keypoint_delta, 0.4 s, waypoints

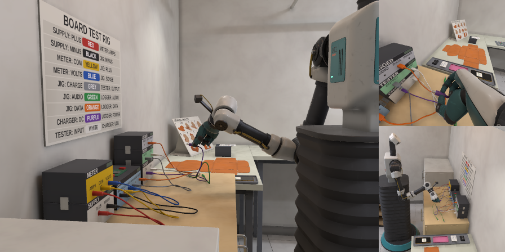R 11 182 1223, -56 83 2, 4 0 100, 0, tips 17 35 106, 19 56 108, 7 45 63, -10 43 56, -22 42 51. Base. Camera 1198, 0 8 100, 100 1 0

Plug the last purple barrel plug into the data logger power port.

R454499580500502512504502512t501507497i502493497m500500500r500500500l500500500 B500500500
